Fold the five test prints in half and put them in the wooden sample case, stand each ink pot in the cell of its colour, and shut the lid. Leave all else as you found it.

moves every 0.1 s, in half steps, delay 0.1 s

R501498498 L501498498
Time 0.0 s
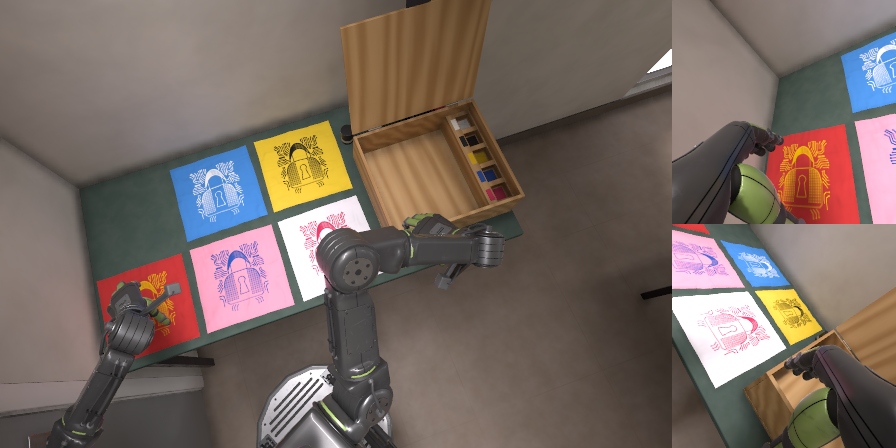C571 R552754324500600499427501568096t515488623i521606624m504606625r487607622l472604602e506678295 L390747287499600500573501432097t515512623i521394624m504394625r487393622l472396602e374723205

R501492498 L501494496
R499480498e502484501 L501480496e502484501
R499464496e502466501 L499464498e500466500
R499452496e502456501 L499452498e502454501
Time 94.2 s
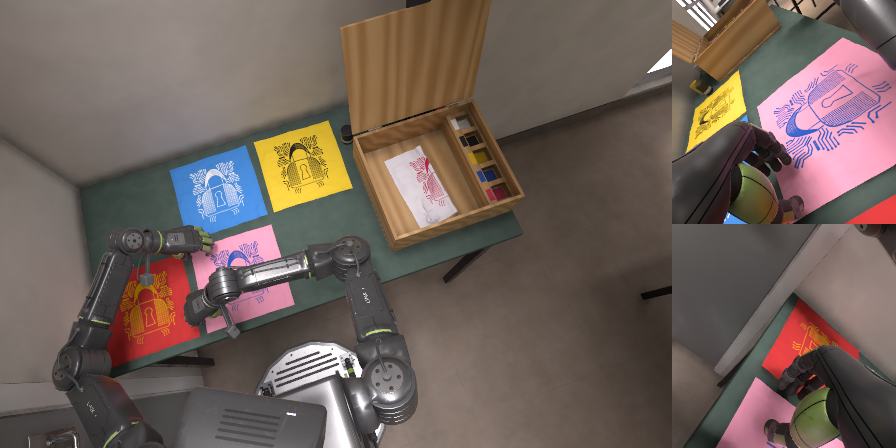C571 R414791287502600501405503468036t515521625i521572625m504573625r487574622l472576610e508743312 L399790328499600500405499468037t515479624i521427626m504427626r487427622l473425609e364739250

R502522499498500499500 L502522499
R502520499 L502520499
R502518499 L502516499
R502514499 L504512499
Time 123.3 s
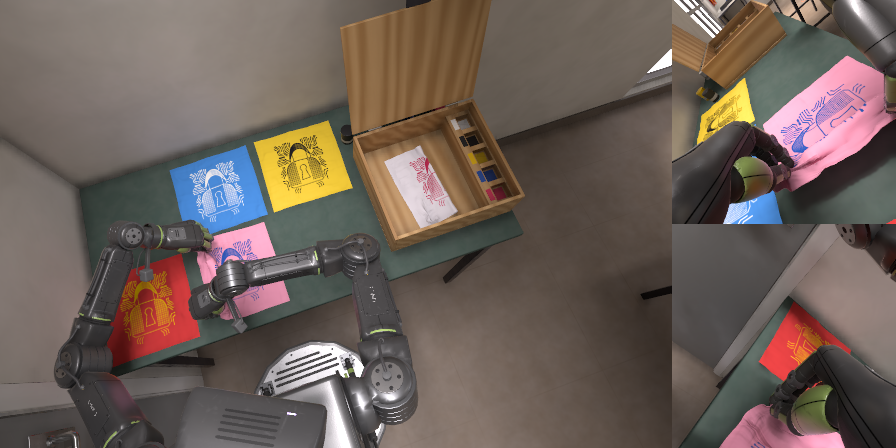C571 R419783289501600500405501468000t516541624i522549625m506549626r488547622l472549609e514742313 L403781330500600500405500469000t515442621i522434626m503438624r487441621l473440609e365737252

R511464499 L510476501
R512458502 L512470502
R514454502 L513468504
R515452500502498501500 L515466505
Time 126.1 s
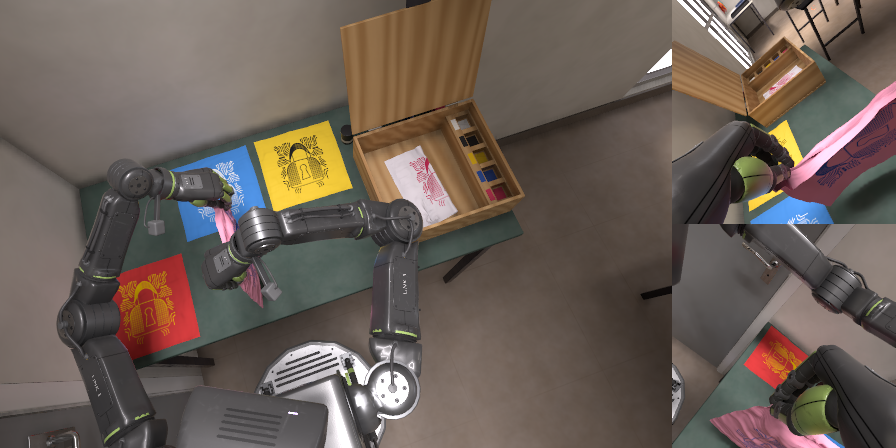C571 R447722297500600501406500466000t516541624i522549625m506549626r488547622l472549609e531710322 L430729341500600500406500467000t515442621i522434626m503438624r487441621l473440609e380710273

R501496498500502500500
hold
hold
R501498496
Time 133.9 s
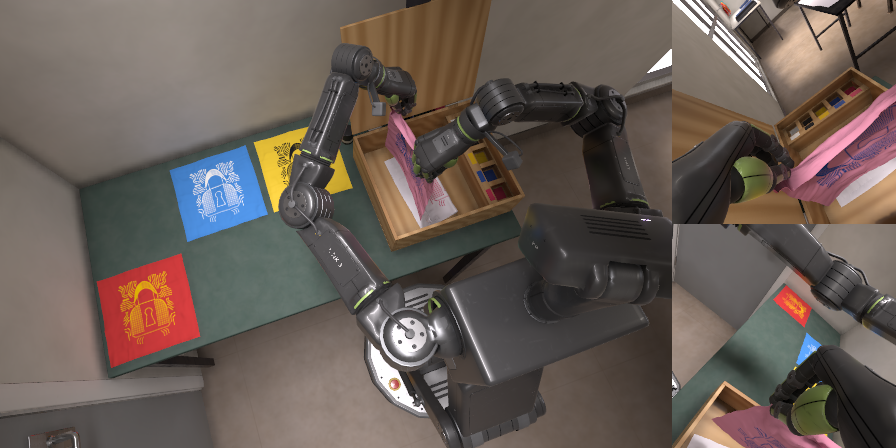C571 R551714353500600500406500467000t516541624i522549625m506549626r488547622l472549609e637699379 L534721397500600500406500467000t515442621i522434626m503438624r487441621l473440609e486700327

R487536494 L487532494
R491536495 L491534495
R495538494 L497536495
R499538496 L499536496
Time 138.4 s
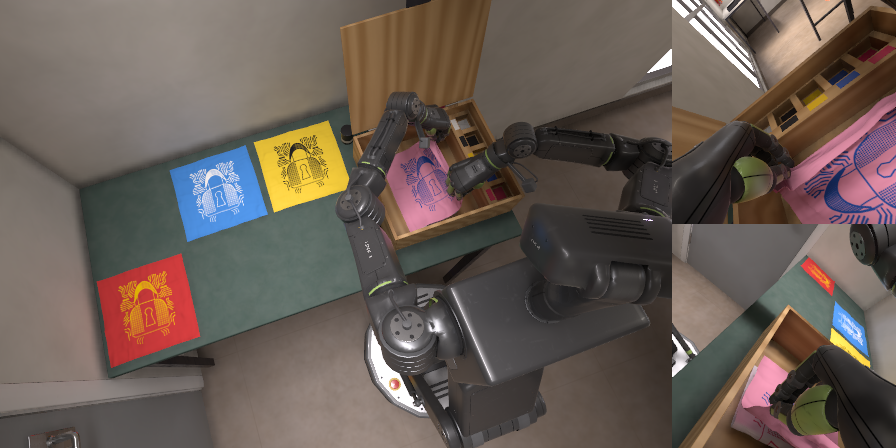C571 R582768364500600500406500467000t516541624i522549625m506549626r488547622l472549609e676722362 L565773409500600500406500467000t515442621i522434626m503438624r487441621l473440609e513723334

R486508492 L485506493501498498500e489500497
R482512490 L481508492
R478516489499500502500 L478510491
R477518487 L478512489
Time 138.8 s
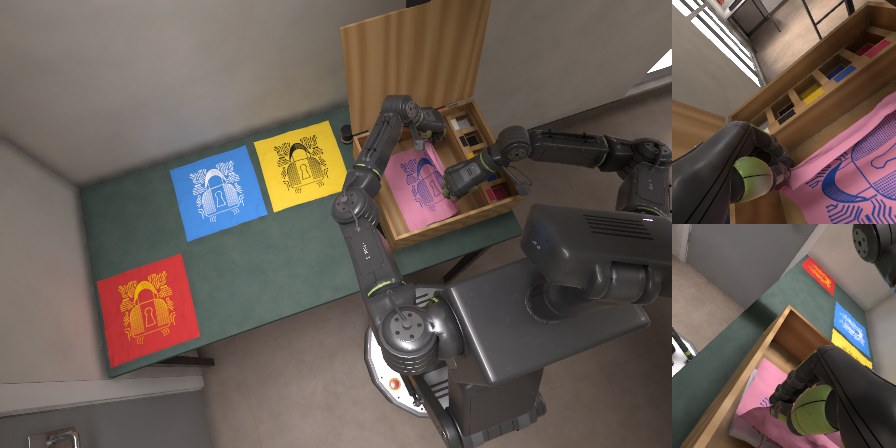C571 R579770363500600500406500467000t516541624i522549625m506549626r488547622l472549609e674723362 L562775408500600500406500466000t515442621i522434626m503438624r487441621l473440609e510723334

R475518486 L478512489
R474516488 L480512490
R474518490 L480514492
R474518488 L480516492
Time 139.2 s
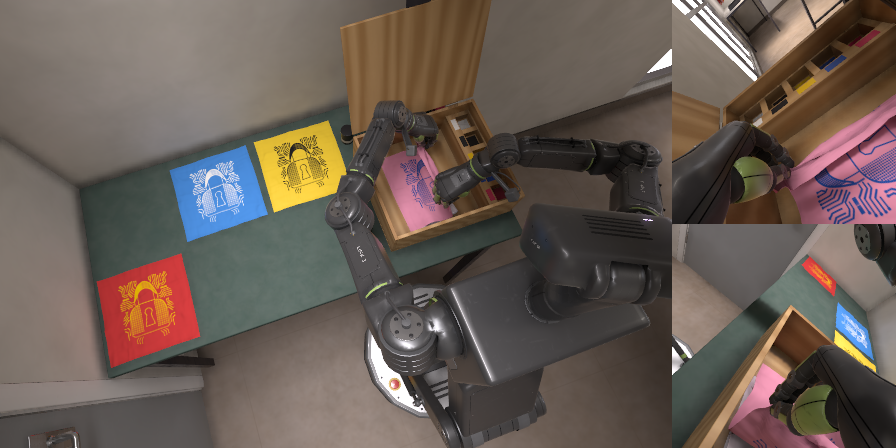C571 R573775361500600500406500467000t516541624i522549625m506549626r488547622l472549609e670727363 L558778406500600500406500466000t515442621i522434626m503438624r487441621l473440609e507726331

R476518489 L480516490
R476518489 L480514490
R476518489 L480512490
R476518489 L480512490
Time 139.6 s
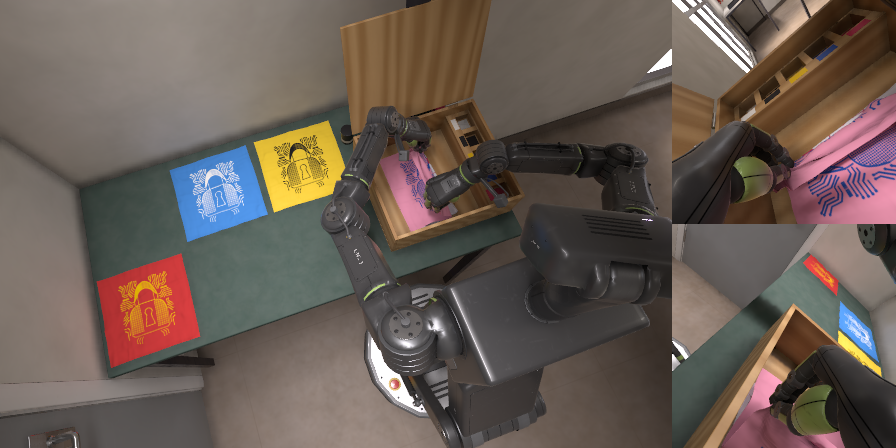C571 R568780359500600500406500467000t516541624i522549625m506549626r488547622l472549609e663731364 L553782405500600500406500466000t515442621i522434626m503438624r487441621l473440609e504728329

R476520489 L480512490
R476520489 L481512492
R476520489 L482512490
R478520489 L482512490
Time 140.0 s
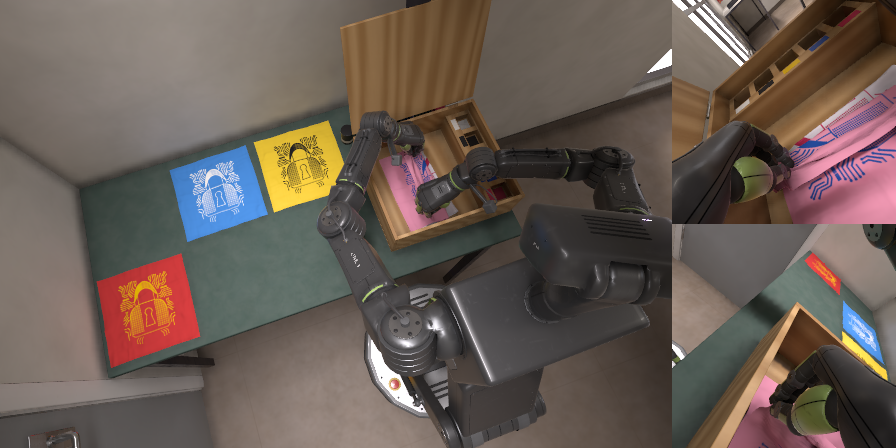C571 R562785357500600500406500467000t516541624i522549625m506549626r488547622l472549609e658735364 L549785403501600500406501466000t515442621i522434626m503438624r487441621l473440609e502730327

R480520490 L484514491
R480522490 L485516493
R481520492 L487516494
R485518493 L490512493
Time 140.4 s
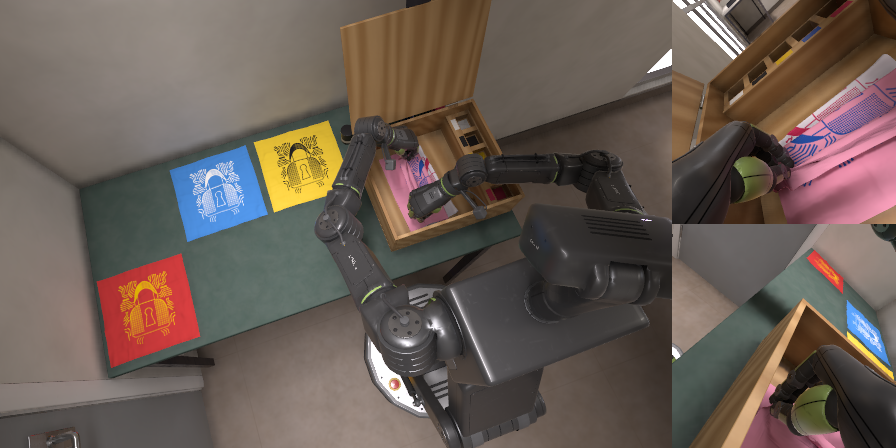C571 R558790356500600500406500467000t516541624i522549625m506549626r488547622l472549609e654738363 L545789402501600500406501466000t515442621i522434626m503438624r487441621l473440609e501732326

R489512495 L492510493
R494508494 L495506496
R497504497 L499502498
R499500498
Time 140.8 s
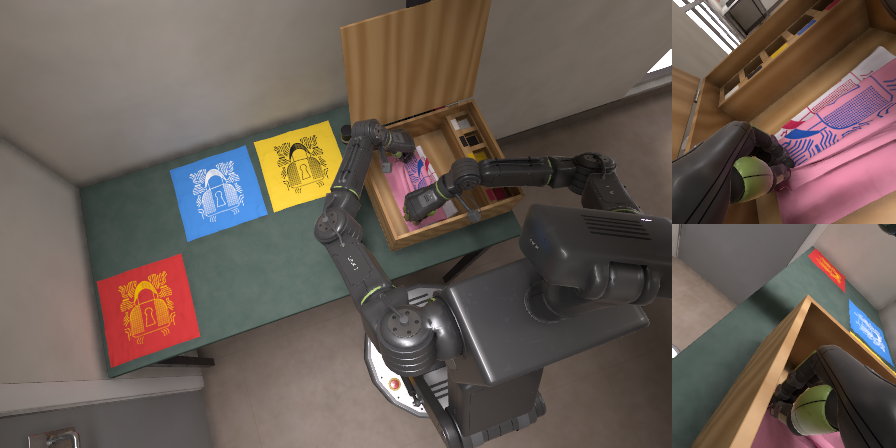C571 R557792355500600500406500467000t516541624i522549625m506549626r488547622l472549609e653739363 L544791402501600500406500466000t515442621i522434626m503438624r487441621l473440609e501732325

hold
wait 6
R499500498 L497498497
L495498496
R497500497 L493500496
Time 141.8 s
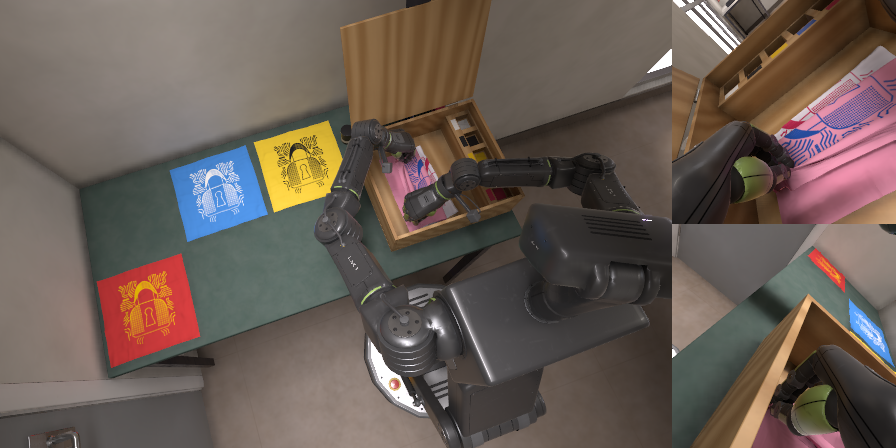C571 R556793355500600500406500467000t516541624i522549625m506549626r488547622l472549609e652739362 L544791402500600500406500466000t515442621i522434626m503438624r487441621l473440609e501732325

R497502497 L491500495
R497502497 L491500495
R497500497
L497498497
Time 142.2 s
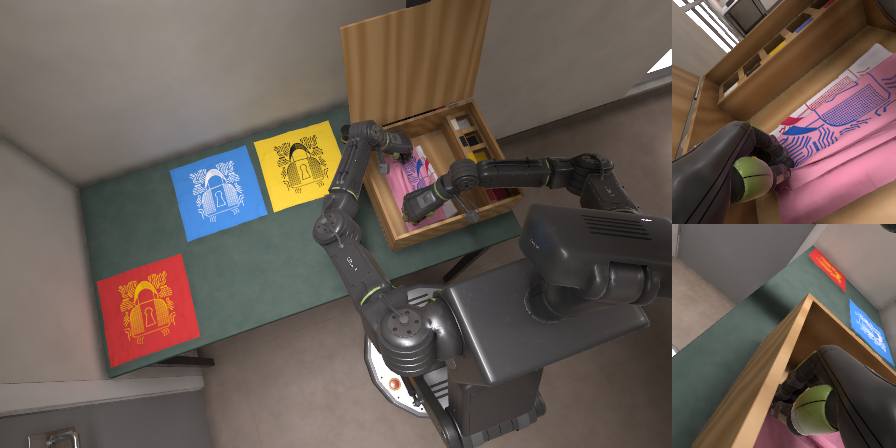C571 R556793355500600500406500467000t516541624i522549625m506549626r488547622l472549609e651740362 L542792401501600500406501466000t515442621i522434626m503438624r487441621l473440609e500733324

L497498497
hold
hold
R499500498t503534482i497481491 L499498498501502502500t504477486
R497500497t502524488i498488494m499495495r499504500l499504500 L497498497t503488493i498517494m501505498r500499501l500498500
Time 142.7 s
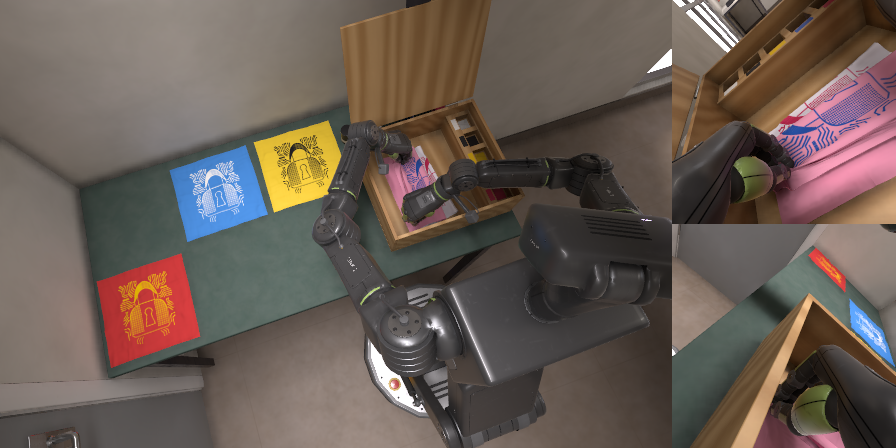C571 R555793355500600500406500467000t516541624i522549625m506549626r488547622l472549609e651740362 L542792401500600500406500466000t515442621i522434626m503438624r487441621l473440609e500733324

R497498495t500503497i500505500m499507498r500509500l499510501 L497496495500500500500t501511501i498508497m501500500r500495501l500495500
R497498495t499488500i500514500m498512500r500517500l500516500 L497496495t501524503i499502499m501497501r500493500l500493500
R497498497502500501500t498485501i498516501m499515500 L497498495t501524503i499500500m501496501
Rt499484501i498514499m499513500r500510500l501506499 L497498497t500526502
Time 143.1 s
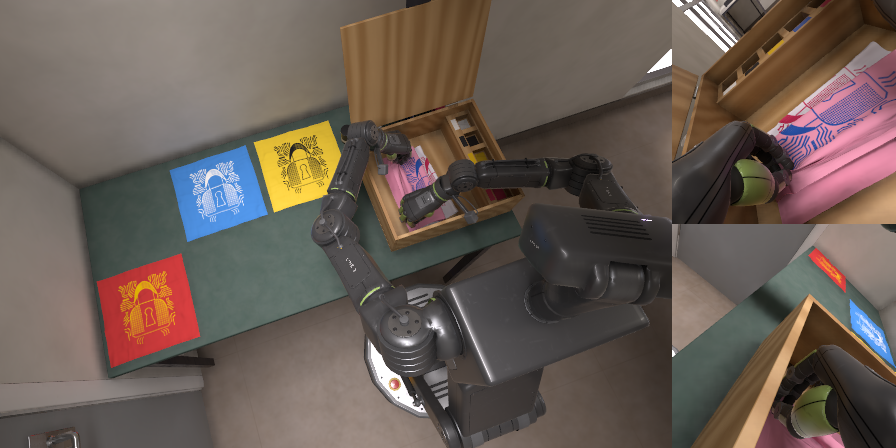C571 R555793354500600500406500467005t516538623i522557625m504557625r488559622l472561610e651740362 L541792401500600500406500467005t516456623i521437625m504437625r487436622l472434609e499733324

R499498498t500493501i499506500m500506500l501505500 L497498497t499513501
R497498497t500499500i499500500 L497498495t499505501
R497498497i500498500m500499500l500503500 L497498495
hold
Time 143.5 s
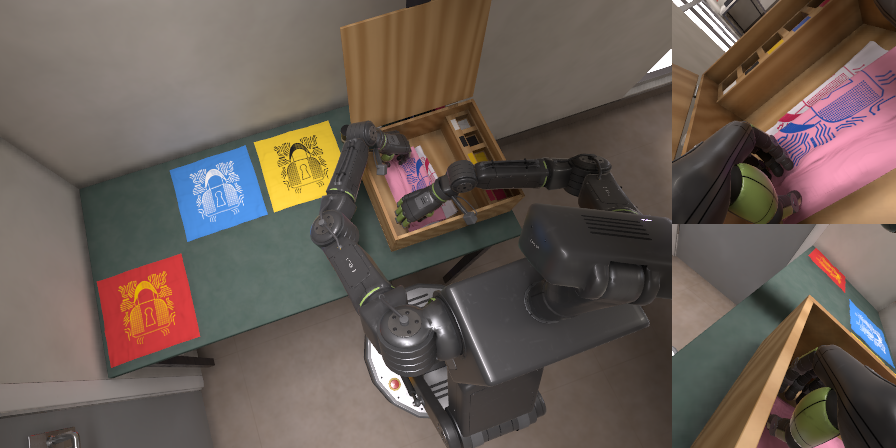C571 R554793354500600500406500467024t515527624i521566626m504566626r488565622l473567610e650740362 L540792400500600500406500467024t515473624i521435626m504434625r487434621l472432609e499733324

R499498498 L499496498t500499500
hold
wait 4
R502498499
hold
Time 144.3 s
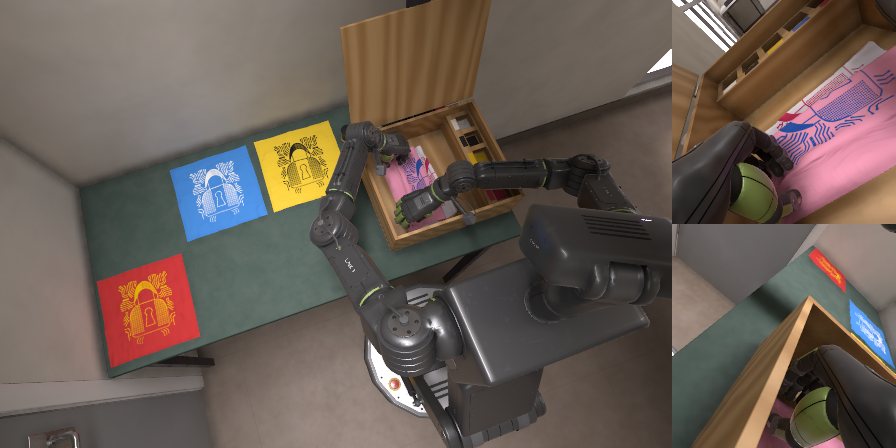C571 R554793354500600500406500467022t515528624i521565625m504565625r488566622l472568609e650740362 L540792400500600500406500467023t515472625i521435626m504434625r487434621l472432609e498733324

hold
hold
R501490498t500496500i500504500m500504500r500504500l500504500 L499490498t500504500i500496500m500496500r500496500l500496500
R501478498 L499478496499502502500
R498464499 L499464498
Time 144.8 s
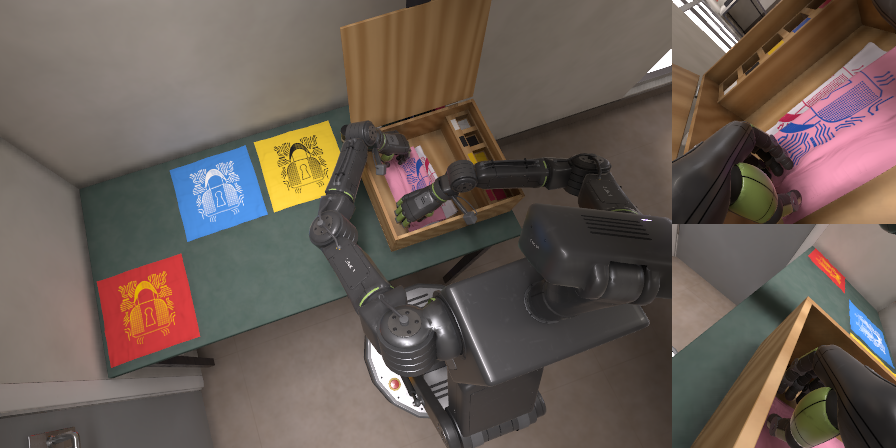C571 R554792354500600500406500467026t515527624i521567625m504567625r488567622l472570609e650740362 L540791400500600500406500467026t515473625i521433626m504433625r487432621l472431609e498733323

R498454499501500498500 L499454498e484478504
R500446500 L497444495e480474504
R501440498 L495438494
R501436498 L496436493
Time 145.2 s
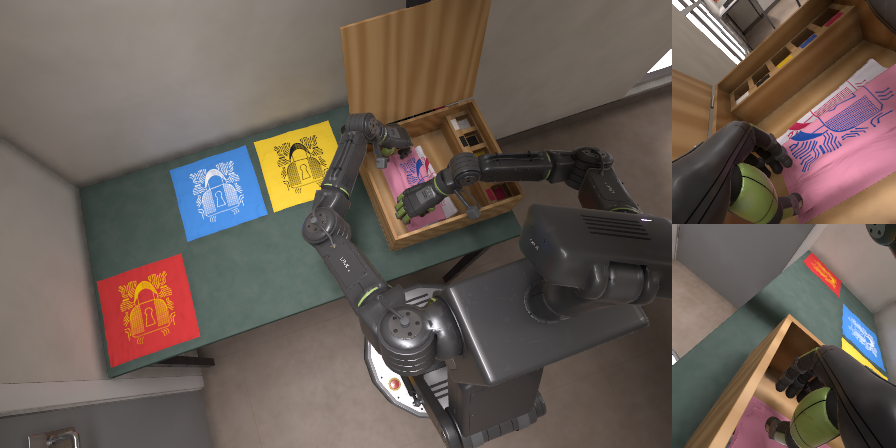C571 R554782355500600501406500467030t515524624i521569625m504569625r488569622l472572609e650737365 L539780400499600500405499468031t515476625i521431626m504431625r487430621l472429609e494728324

R500436500e494466521 L497436491
R502436501 L495436488
R502438499 L496436486
R502444499 L496442484
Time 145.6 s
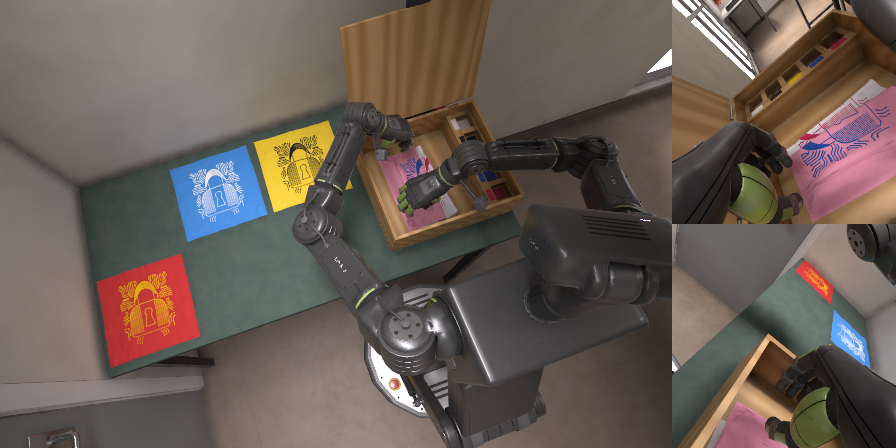C571 R554768355500600501406500467030t515524624i521569625m504569625r488569622l472572609e649730369 L538767398499600500405499468031t515476625i521431626m504431625r487430621l472429609e490724323

R502452499499500498500 L498450485
R501462498 L497462489
R501474498 L498474491
R500486500 L500486494
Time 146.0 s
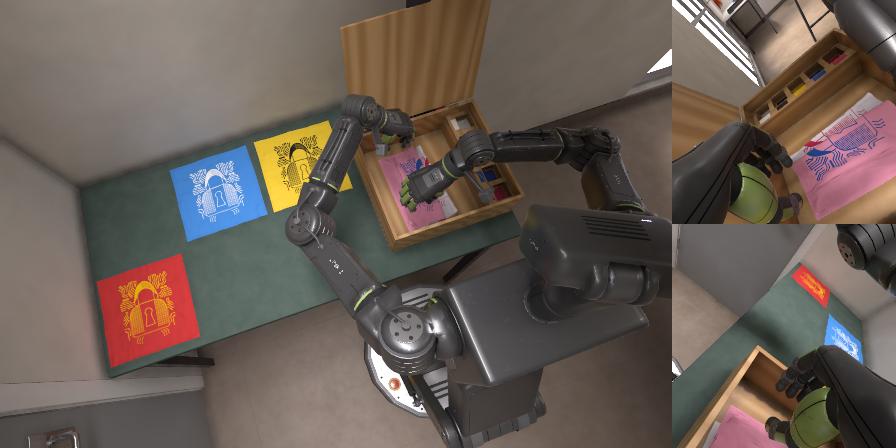C571 R554758355501600500406501467030t515524624i521569625m504569625r488569622l472572609e648725372 L538757396499600500405499468031t515476625i521431626m504431625r487430621l472429609e486719323

hold
hold
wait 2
R501498496 B500501500
B501507499
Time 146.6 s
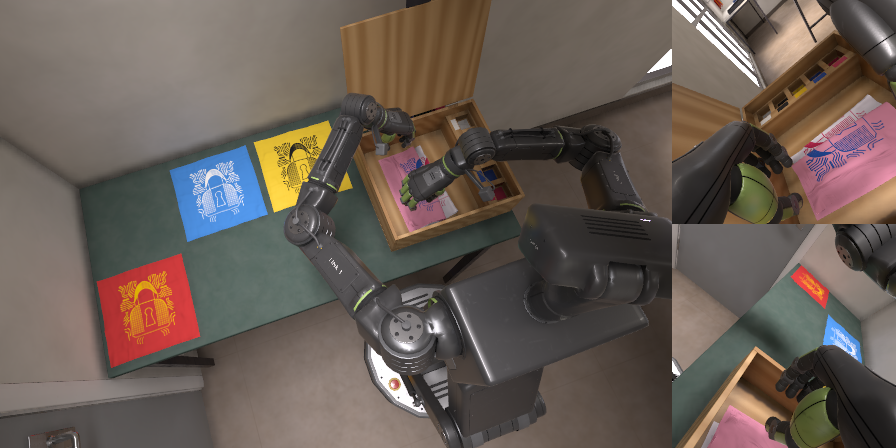C571 R554758355501600500406501467030t515524624i521569625m504569625r488569622l472572609e648724372 L538756395499600500405499468031t515476625i521431626m504431625r487430621l472429609e486719322

B502518498
B504530497
B505541496
B507550495
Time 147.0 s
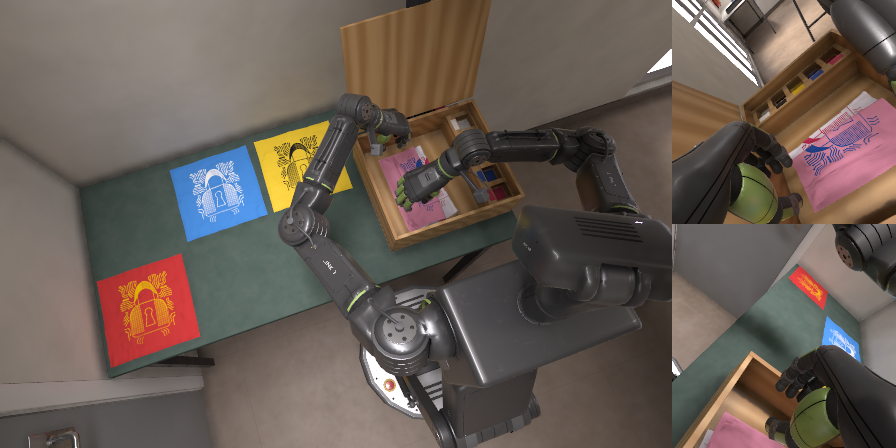C571 R549757354500600499405500468030t515524624i521569625m504569625r488569622l472572609e641724370 L533756394498600500405498468031t515476625i521431626m504431625r487430621l472429609e479719321

L495498496 B507555494
B507557494
B507555494
B507550495
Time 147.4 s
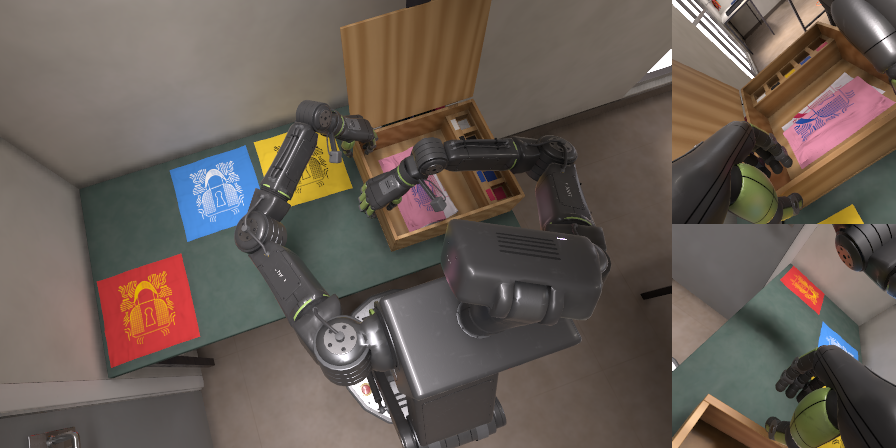C571 R522758349501600500405501469030t515524624i521569625m504569625r488569622l472572609e615724363 L507756390499600500405499470031t515476625i521431626m504431625r487430621l472429609e451719318

B506543496
B504533497
B503522497
B502510498
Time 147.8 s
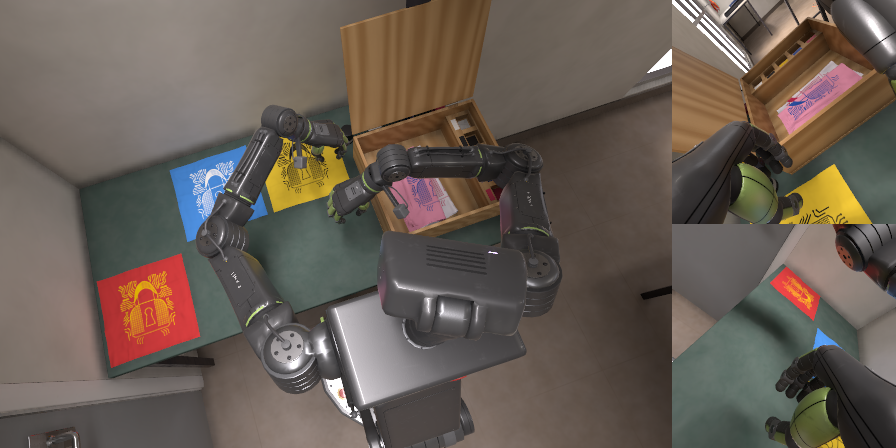C571 R507758346501600500405501470030t515524624i521569625m504569625r488569622l472572609e603724360 L492756387500600500404500471031t515476625i521431626m504431625r487430621l472429609e439719316

B506506494
B516513484
B529523472
B538531464
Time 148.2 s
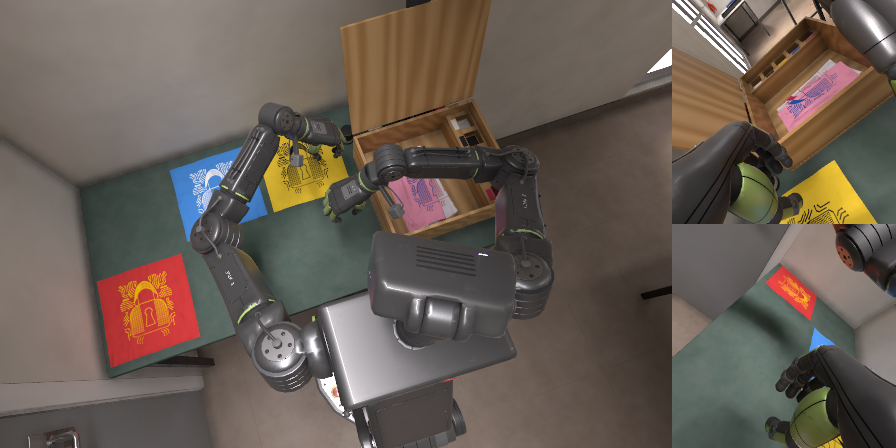C571 R506757349500600500403500474030t515524624i521569625m504569625r488569622l472572609e598724361 L492755391498600501403498475031t515476625i521431626m504431625r487430621l472429609e432719326

R482502505501500498500 B541534461
B540533462
B533526468
B521517479
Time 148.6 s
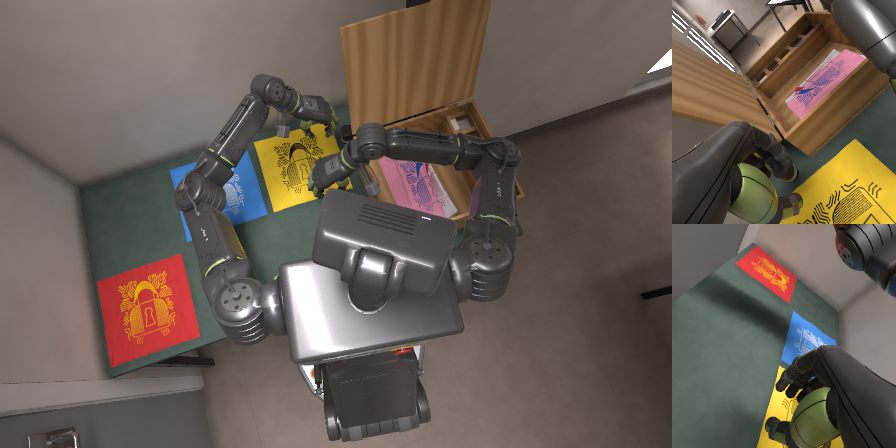C571 R494758367501600500401501485030t515524624i521569625m504569625r488569622l472572609e590724366 L485757410500600500401500486031t515476625i521431626m504431625r487430621l472429609e422719349

B508506491
hold
hold
hold
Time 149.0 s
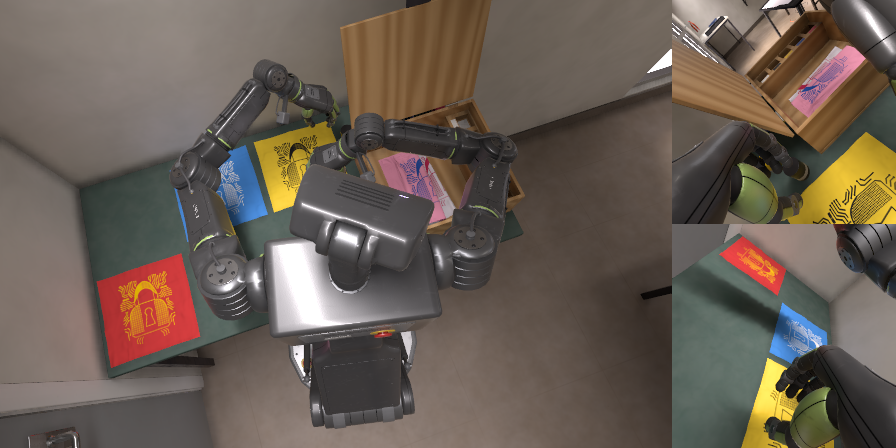C571 R495757370501600500401501488030t515524624i521569625m504569625r488569622l472572609e591724366 L487756413499600500401499488031t515476625i521431626m504431625r487430621l472429609e421719352

hold
hold
hold
hold
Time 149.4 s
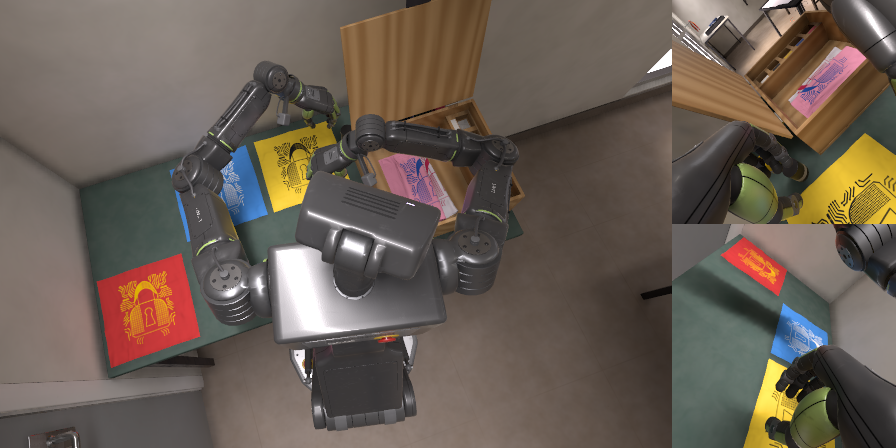C571 R495758370501600500401501488030t515524624i521569625m504569625r488569622l472572609e590724366 L487756413499600500401499488031t515476625i521431626m504431625r487430621l472429609e421719352

hold
hold
R490500499500498500500t500494500i500506500m500506500r500506500l500506500 L488500498500498500500t500504500i500495500m500495500r500495500l500495500
R479504500500496500500t500491500i500510500m500509500r500510500l500509500 L475504501500496500500t500509500i500491500m500491500r500490500l500491500
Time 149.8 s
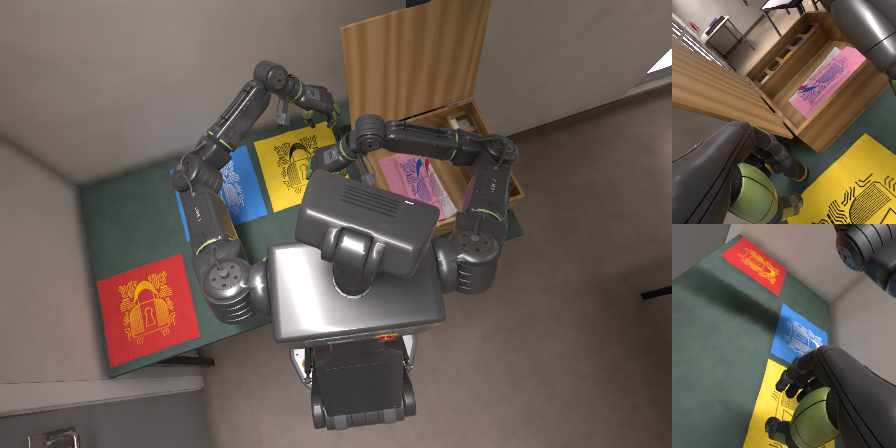C571 R494757370501600500401501488030t515524624i521569625m504569625r488570622l472572609e589724367 L487756413499600500401499488031t515476625i521431626m504430625r487430621l472429609e420719352

R466508500500494500500l500509500 L460510500500494500500
R458512502500492500500t500495500m500505500 L450514499500492500500l500494500
R449516503500490500500 L440518498500490500500
R447522503502490501500 L435522499500488500500l500499500
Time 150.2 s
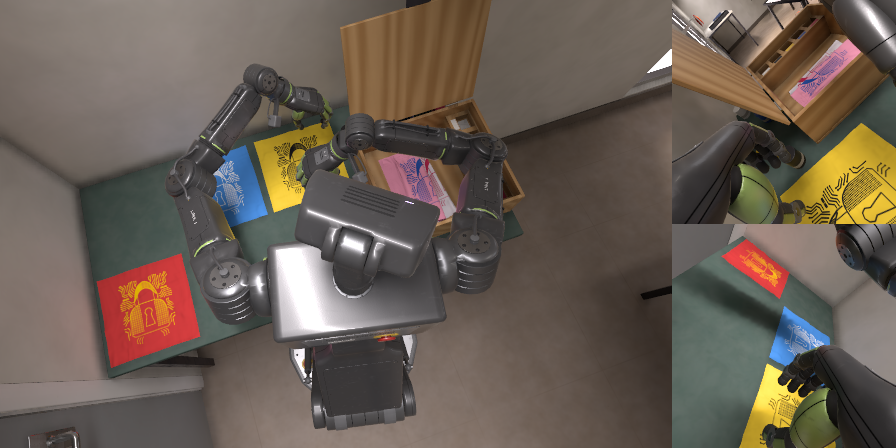C571 R488760371501600500401501483048t515516624i521578625m504578625r488579622l472581609e583726368 L479758413499600500401499484047t515484625i521422626m504422625r487421621l472420609e416721349

R447528503502490501500 L435528501500488500500
R449530503502490501500 L439530502500490500500
R453532504500488500500 L443534503500488500500
R456534506499488502500 L446534505500488500500
